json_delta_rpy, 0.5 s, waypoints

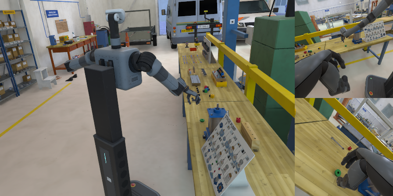R 637 -218 163, 0 -4 -100, 59 -80 3, 39, tips 17 22 123, 26 77 124, 6 77 124, -13 40 65. L 332 381 393, -33 -28 -90, -64 77 0, 10, tips 18 -28 108, 26 -65 109, 6 -44 74, -13 -40 67. Base. Camera -863 -1082 933, 68 63 -38, 66 -75 -7

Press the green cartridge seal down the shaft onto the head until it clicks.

{"right": {"position": {"x": 3.9, "y": -99.1, "z": -89.4}, "rotation": {"roll": 2.2, "pitch": 0.3, "yaw": 28.6}, "grip": 0.54, "thumb": {"thumb_x": -0.2, "thumb_y": -9.7, "thumb_z": 0.5}, "index": {"index_x": 0.4, "index_y": 3.5, "index_z": 0.2}, "middle": {"middle_x": 0.0, "middle_y": 3.2, "middle_z": 0.6}, "ring": {"ring_x": 0.0, "ring_y": 0.0, "ring_z": 1.0}}, "left": {"thumb": {"thumb_x": 0.2, "thumb_y": 0.1, "thumb_z": 0.0}, "index": {"index_x": 0.5, "index_y": 0.0, "index_z": 0.0}, "middle": {"middle_x": 0.0, "middle_y": -0.1, "middle_z": -0.1}, "ring": {"ring_x": -0.1, "ring_y": 0.1, "ring_z": -0.5}}}
